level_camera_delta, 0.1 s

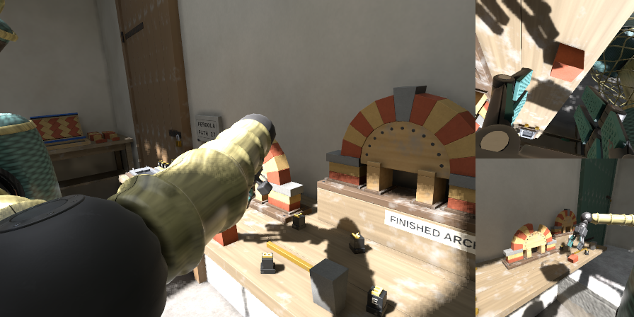R -41 290 724, -31 84 45, -82 0 -58, 72. Camera 1246, -2 23 97, 100 7 0

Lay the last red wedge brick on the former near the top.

R499512484499500500500
